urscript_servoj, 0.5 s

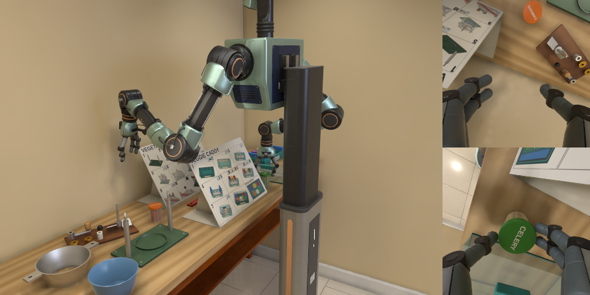R joints -41 16 123 12 -80 -22, 201 -283 928, 2 1 -100, 86 51 2, 54, tips 0 -36 145, 12 35 146, -12 36 147. L joints 15 22 110 25 -111 -61, 508 321 1138, 23 -3 -97, -34 93 -11, 71, tips 0 45 145, 12 -44 147, -12 -44 147. Torso joints 942. Base. Camera -610 1209 1520, 57 -78 -26, -81 -58 -3
servoj([-0.7140, 0.2759, 2.1492, 0.2138, -1.3989, -0.3797]) # right
rq_move(146) # right
set_thumb([0.000, -0.036, 0.145]) # right
set_index([0.012, 0.035, 0.146]) # right
set_middle([-0.012, 0.036, 0.147]) # right
servoj([0.2677, 0.3830, 1.9256, 0.4392, -1.9304, -1.0576]) # left
rq_move(111) # left
set_thumb([0.000, 0.045, 0.145]) # left
set_index([0.012, -0.044, 0.147]) # left
set_middle([-0.012, -0.044, 0.147]) # left
set_torso([0.942])
set_base([0.000, 0.000, 0.0000])

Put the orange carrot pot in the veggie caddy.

servoj([-0.7233, 0.2971, 2.1918, 0.2266, -1.4289, -0.3584]) # right
rq_move(189) # right
set_thumb([0.000, -0.016, 0.141]) # right
set_index([0.012, 0.020, 0.144]) # right
set_middle([-0.012, 0.020, 0.144]) # right
servoj([0.0183, 0.3153, 1.9135, 0.3512, -1.8764, -1.1576]) # left
rq_move(110) # left
set_base([0.000, 0.000, -0.0002])
